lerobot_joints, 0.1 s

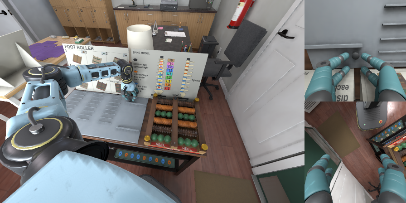R joints 122 84 -91 131 114 -110 -29, 316 -301 263, 0 0 -100, 16 99 0, 112, tips 19 -66 131, 19 66 131, -19 66 131, -19 -66 131. L joints 76 75 -90 92 -94 77 129, 456 436 24, -1 0 -100, -37 93 1, 26, tips 18 21 131, 19 -21 131, -19 -22 131, -19 22 131. Torso joints 611. Base. Head 33 49. Camera 118 43 548, 55 36 -75, 55 -84 0
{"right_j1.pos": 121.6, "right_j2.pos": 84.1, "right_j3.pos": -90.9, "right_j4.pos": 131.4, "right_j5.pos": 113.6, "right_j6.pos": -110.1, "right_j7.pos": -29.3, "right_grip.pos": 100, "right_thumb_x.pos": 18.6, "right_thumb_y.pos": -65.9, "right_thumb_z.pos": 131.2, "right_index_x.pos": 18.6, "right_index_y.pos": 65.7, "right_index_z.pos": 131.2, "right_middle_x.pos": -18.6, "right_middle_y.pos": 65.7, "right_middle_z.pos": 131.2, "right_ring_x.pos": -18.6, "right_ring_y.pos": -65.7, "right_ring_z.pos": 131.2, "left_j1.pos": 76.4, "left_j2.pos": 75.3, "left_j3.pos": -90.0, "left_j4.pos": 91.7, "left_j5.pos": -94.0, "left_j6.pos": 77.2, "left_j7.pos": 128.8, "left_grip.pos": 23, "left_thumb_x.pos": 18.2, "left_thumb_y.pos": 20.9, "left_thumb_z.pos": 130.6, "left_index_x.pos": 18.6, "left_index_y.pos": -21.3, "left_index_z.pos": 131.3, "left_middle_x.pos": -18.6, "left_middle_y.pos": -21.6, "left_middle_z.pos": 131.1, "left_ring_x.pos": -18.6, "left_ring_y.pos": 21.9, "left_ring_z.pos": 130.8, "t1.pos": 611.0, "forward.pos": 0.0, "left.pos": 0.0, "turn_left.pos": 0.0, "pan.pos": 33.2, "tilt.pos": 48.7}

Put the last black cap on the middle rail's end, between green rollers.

{"right_j1.pos": 121.6, "right_j2.pos": 84.1, "right_j3.pos": -90.9, "right_j4.pos": 131.4, "right_j5.pos": 113.6, "right_j6.pos": -110.1, "right_j7.pos": -29.3, "right_grip.pos": 100, "right_thumb_x.pos": 18.6, "right_thumb_y.pos": -65.8, "right_thumb_z.pos": 131.2, "right_index_x.pos": 18.6, "right_index_y.pos": 65.7, "right_index_z.pos": 131.2, "right_middle_x.pos": -18.6, "right_middle_y.pos": 65.7, "right_middle_z.pos": 131.2, "right_ring_x.pos": -18.6, "right_ring_y.pos": -65.7, "right_ring_z.pos": 131.2, "left_j1.pos": 76.4, "left_j2.pos": 75.4, "left_j3.pos": -90.0, "left_j4.pos": 91.8, "left_j5.pos": -94.0, "left_j6.pos": 77.2, "left_j7.pos": 128.8, "left_grip.pos": 15, "left_thumb_x.pos": 18.1, "left_thumb_y.pos": 17.0, "left_thumb_z.pos": 129.6, "left_index_x.pos": 18.6, "left_index_y.pos": -13.3, "left_index_z.pos": 129.3, "left_middle_x.pos": -18.6, "left_middle_y.pos": -14.6, "left_middle_z.pos": 129.1, "left_ring_x.pos": -18.6, "left_ring_y.pos": 14.9, "left_ring_z.pos": 128.7, "t1.pos": 611.0, "forward.pos": 0.1, "left.pos": -0.1, "turn_left.pos": 0.0, "pan.pos": 33.2, "tilt.pos": 48.7}
